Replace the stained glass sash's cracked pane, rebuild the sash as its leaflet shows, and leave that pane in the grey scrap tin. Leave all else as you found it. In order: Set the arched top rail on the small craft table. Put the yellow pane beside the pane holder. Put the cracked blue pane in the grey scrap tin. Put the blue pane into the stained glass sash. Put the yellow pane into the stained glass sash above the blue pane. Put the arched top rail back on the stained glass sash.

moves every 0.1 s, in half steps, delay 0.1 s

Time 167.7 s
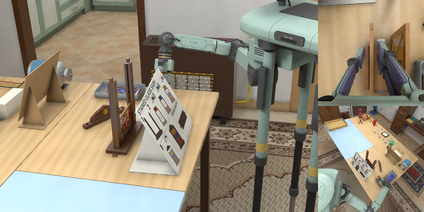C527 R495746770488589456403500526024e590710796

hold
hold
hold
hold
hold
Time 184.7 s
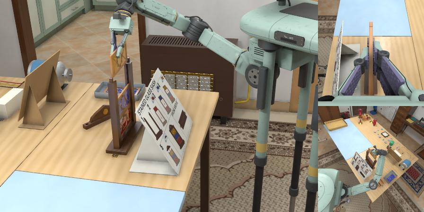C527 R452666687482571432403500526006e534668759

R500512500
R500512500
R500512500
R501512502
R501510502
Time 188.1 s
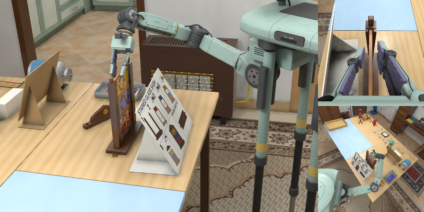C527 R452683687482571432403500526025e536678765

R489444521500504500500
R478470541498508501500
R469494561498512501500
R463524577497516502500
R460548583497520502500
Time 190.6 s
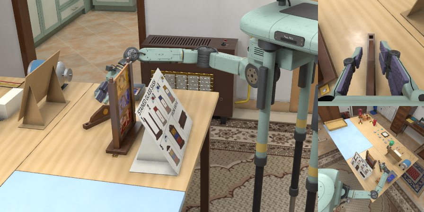C527 R427740739446564445429500571035e550710780

R499550498
R499552498
R501546502
R500534500
R500518500
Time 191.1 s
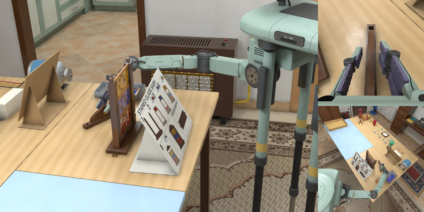C527 R427752739446565446429500570035e549716780

hold
hold
R500500500500500500464
hold
hold
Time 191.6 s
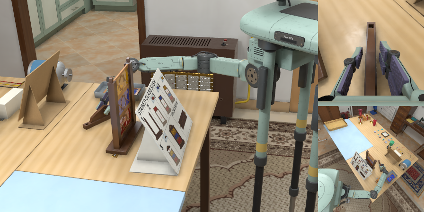C527 R427753739446565446429500570032e550717779

hold
hold
hold
hold
hold
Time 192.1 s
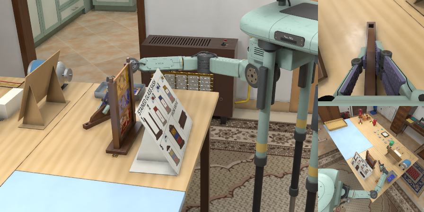C527 R427753739446565446429500571014e550717779

hold
hold
R500478500
R500454500
R502424496500496500500
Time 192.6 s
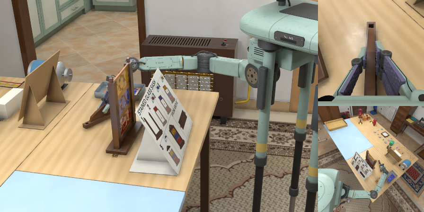C527 R426751739446565446429500571013e550717779

R505406492500492500500
R509398488500490500500
R512394481500488500500
R514396473500486500500
R515398467500486500500
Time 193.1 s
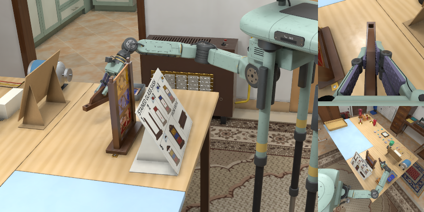C527 R429726735451565442424500565013e548705780

R521398461498486501500
R525400457498486501500
R527406453500484500500
R527406453500484500500
R529406452500484500500
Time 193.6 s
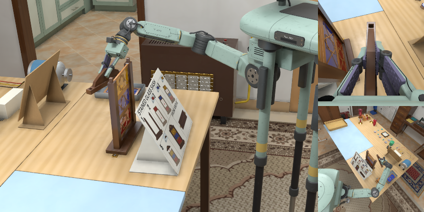C527 R435700724459565436416500554013e545692777

R528408450500484500500
R528406450500484500500
R530406449500484500500
R530408449500484500500
R530412446499484498500
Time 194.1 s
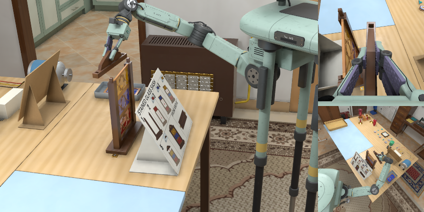C527 R443675711468565431409500541013e541678770

R531416443499484498500
R532428445500484500500
R530452449500486500500
R525480457498490501500
R520512467498494501500
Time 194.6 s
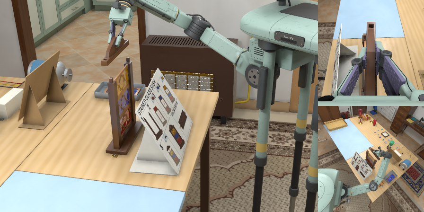C527 R451658697478565427404500529013e537668761

R517534473500496500500
R509542485500496500500
R504538495
R500522500
R500508500
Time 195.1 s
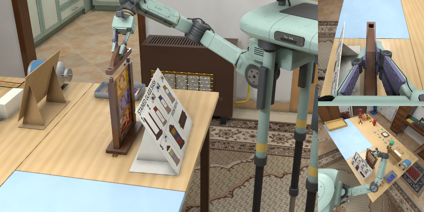C527 R453666693481565426403500525013e538673765

hold
hold
hold
R501504502
R500508500
R500512500
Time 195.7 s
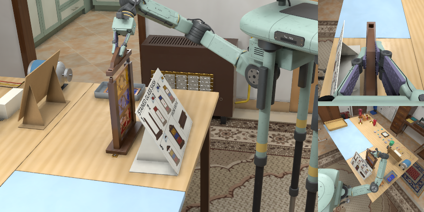C527 R453667693481565427403500525013e538674765

R500512500499500498500
R500510500
R500510500
R500512500
R501512502
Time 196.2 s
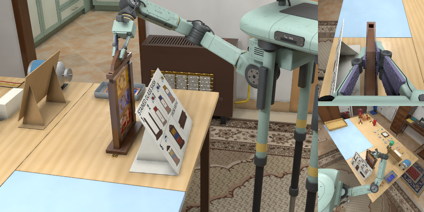C527 R453670692481565426403501525013e538675766

R500510500
R502510499
R502512499
R500512500
R500510500
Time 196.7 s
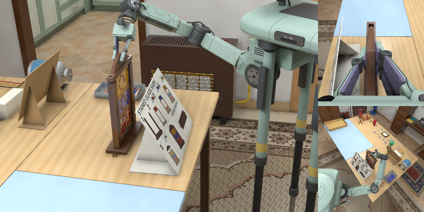C527 R453673692481565426403500525013e538677767

R500510500
R500508500
hold
hold
R500500500500500500500
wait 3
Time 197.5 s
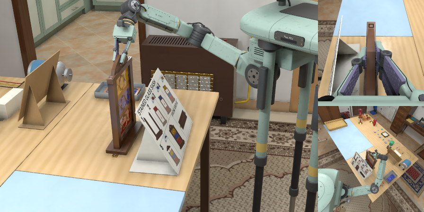C527 R453675692481565426403500525013e538679768

R500500500500500500522
hold
hold
hold
hold
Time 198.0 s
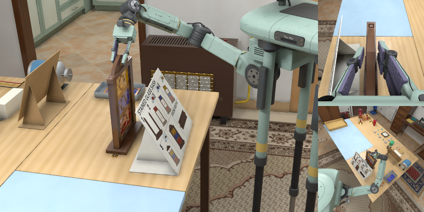C527 R453675692481565426403500525032e538679768

hold
R501496502500500500540
R501482506500500500540
R503464512500500500540
R506442522500500500537
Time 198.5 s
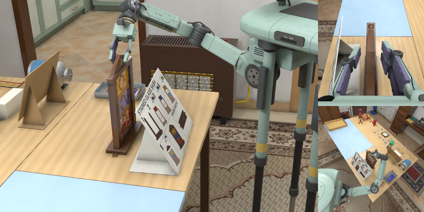C527 R454672693481565426403500525047e538678768

R509430534
R513424551
R516432561
R516440561
R514450553
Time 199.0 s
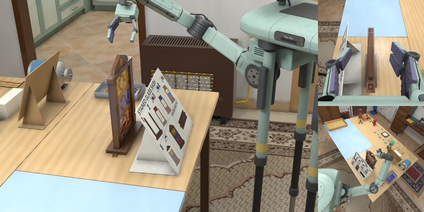C527 R457654705481565426403500525080e540669766

R510464539
R506478525
R502490511
hold
hold
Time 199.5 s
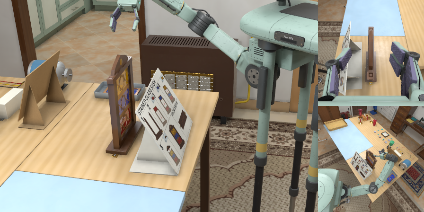C527 R459647713481565426403500525080e542664764

hold
hold
hold
hold
hold
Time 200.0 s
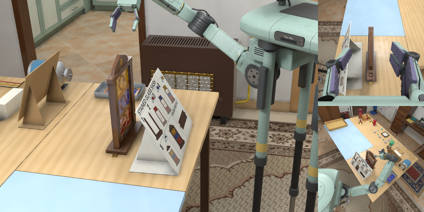C527 R459647713481565426403500525080e542663764

hold
hold
hold
hold
hold
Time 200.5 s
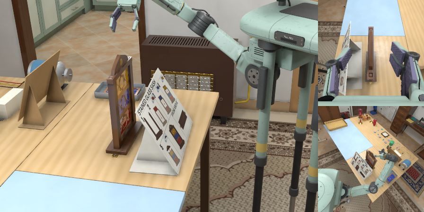C527 R459647713481565426403500525080e542663764

done
